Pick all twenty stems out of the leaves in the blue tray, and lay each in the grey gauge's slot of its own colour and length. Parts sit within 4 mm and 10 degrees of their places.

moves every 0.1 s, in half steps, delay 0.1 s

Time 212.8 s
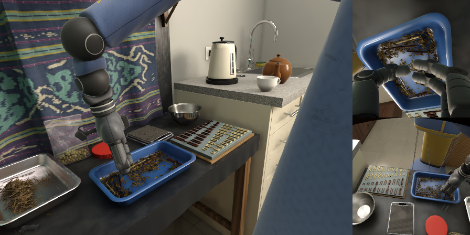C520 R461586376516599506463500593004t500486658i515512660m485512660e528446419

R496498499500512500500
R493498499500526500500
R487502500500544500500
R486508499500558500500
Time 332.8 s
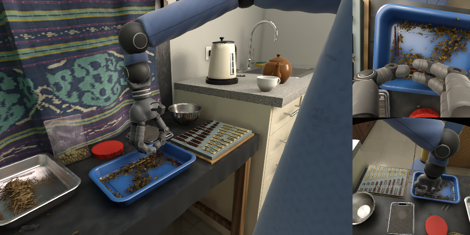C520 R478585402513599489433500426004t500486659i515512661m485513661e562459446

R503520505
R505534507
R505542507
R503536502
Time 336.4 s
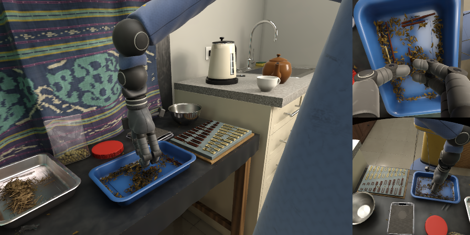C520 R473587388503600502552501415004t500486659i515512661m485513660e550446436

R494494495498468503500
R497496498499484502500
R500498497
R500498497
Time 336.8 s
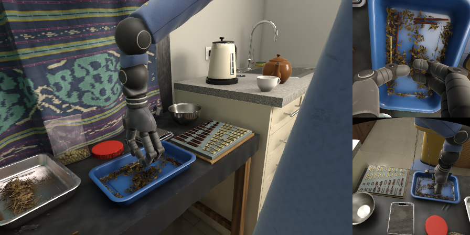C520 R472586387500600501574501433004t500486659i515512661m485513660e551443435

hold
R500498497500500500500
hold
hold
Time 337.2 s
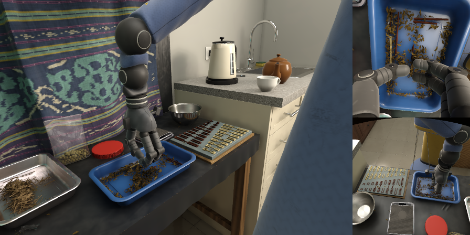C520 R472586387500600501574501433004t500486659i515512661m485513660e551443435

hold
hold
hold
hold
hold
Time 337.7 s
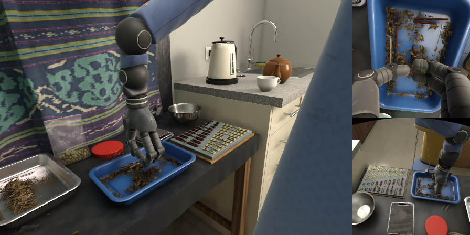C520 R472586387500600501574501433004t500486659i515512661m485513660e551444435

hold
hold
hold
hold
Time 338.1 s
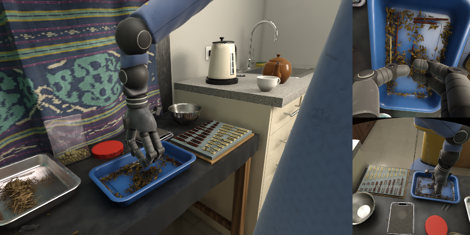C520 R472586387500600501574501433004t500486659i515512661m485513660e551444435

hold
hold
hold
hold
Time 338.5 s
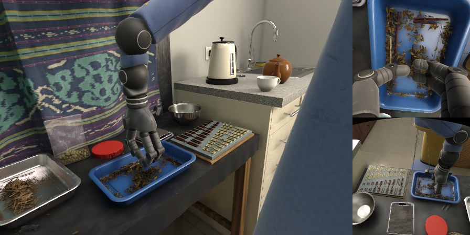C520 R472586387500600501574501433004t500486659i515512661m485513660e551444435

hold
hold
hold
hold
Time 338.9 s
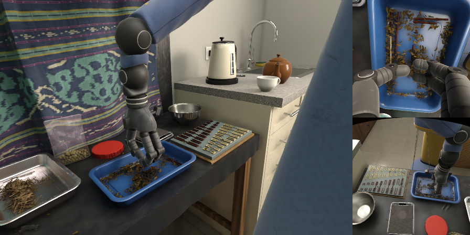C520 R472586387500600501574501433004t500486659i515512661m485513660e551444435

hold
hold
hold
R499494502499514502500
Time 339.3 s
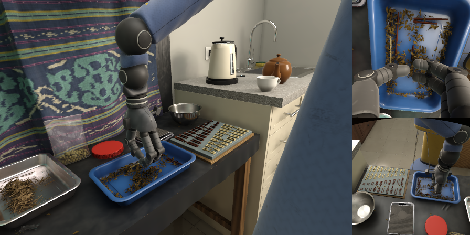C520 R472586387500600501574501433004t500486659i515512661m485513660e551444435

R501492506498530503500
R504492511496554505500
R504492514497574508500e539526531
R505494517495590509500e544534535
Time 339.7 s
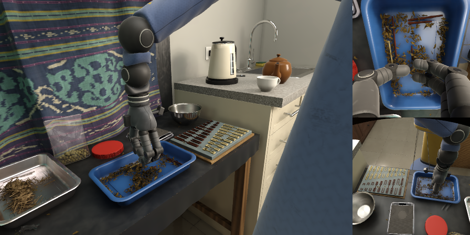C520 R472585388498600499558501418004t500486659i515512661m485513660e555446438

R505496517497598510500e542536533
R505498517499598512500e535534527
R505500517501596511500e524528519
R503500515503592510500e510522510
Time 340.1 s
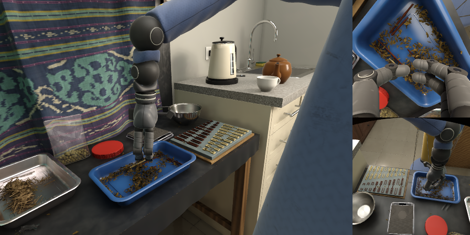C520 R473585393490599501493500400004t500486659i515512661m485513660e563452445

R504502514504586508500e499518504
R503502510505568507500e492512501
R501500506503544505500e491508498
R499498502503522502500
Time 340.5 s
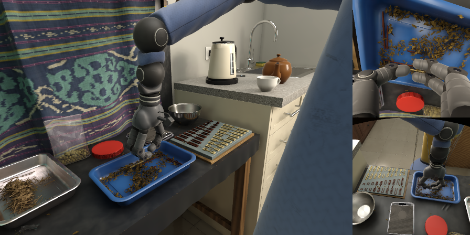C520 R474585396487599510438500422004t500486659i515512661m485513660e564455446

hold
hold
R500498497500500500500
hold
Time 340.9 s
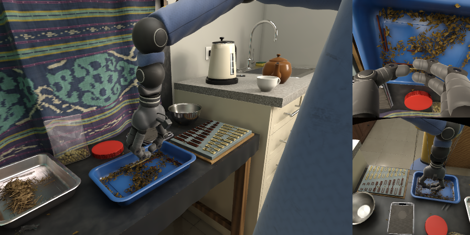C520 R474585397487598512430500429004t500486659i515512661m485513660e563455445

hold
R504508495
R508520493501502498500
R509536492
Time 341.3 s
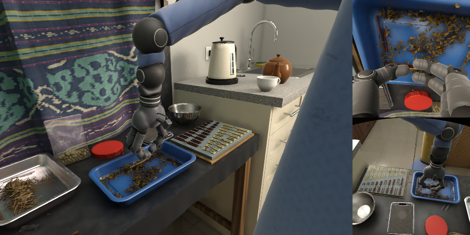C520 R475586397487598512430499429004t500486659i515512661m485513660e563456446

R508542493
R505536497
R501522498
R500510497
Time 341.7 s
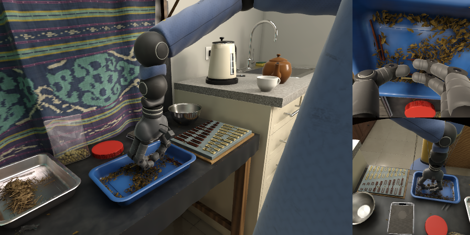C520 R476594396488598513429500429004t500486659i515512661m485513660e561462446

R500506497
hold
R500502500
R501502506
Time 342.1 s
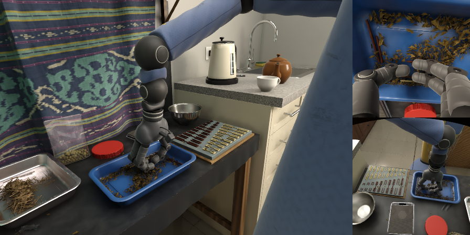C520 R476596396487598513429500429004t500486659i515512659m485513660e561463446

R501502511i500502501
R502502514
R503502512
R506502502
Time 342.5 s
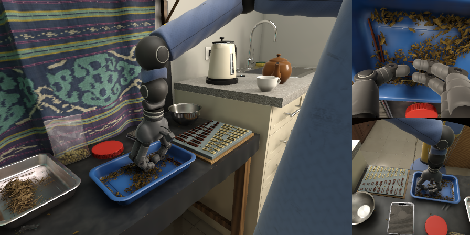C520 R476596398487598512429500429005t500486659i515513659m485513660e562464447

R512502491i500500502
R511500489e497498498
R506496492i500500502
R504486495
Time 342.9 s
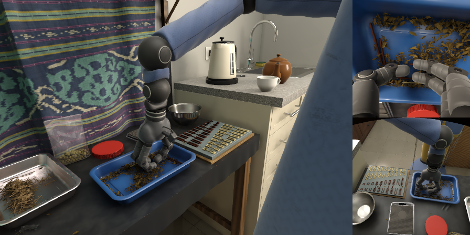C520 R478596397487598513429500429004t500486659i515513660m485513660e563463447

R501472496500496500500
R497466495500474497500i500500499
R492468491498448493500e516478502
R489478489496428492500e513478500
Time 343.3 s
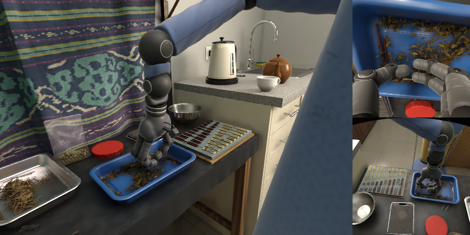C520 R479593397487598512431500427005t500486659i515513661m485513660e564460447

R488486486496416492500e507482498
R488490486497412490500e495480491
R487490484499412489500e481478485
R488490483500410487500e470474479
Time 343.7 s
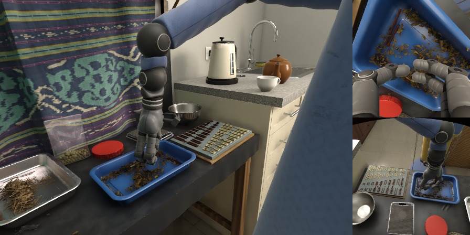C520 R476589394489599503487501401005t500486659i515513660m485513660e565454446

R488490483501412488500e464470474
R488490486503420492500e462470470
R490492487503430492500
R493492489504446495500
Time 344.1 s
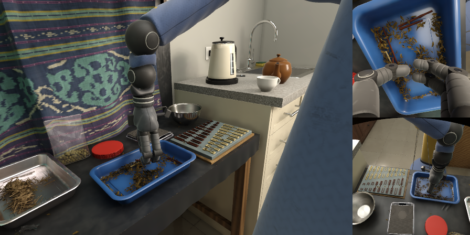C520 R474587391497600499548501412005t500486659i515513660m485513660e557448440

R495496491502466497500
R498496496501484498500
hold
hold
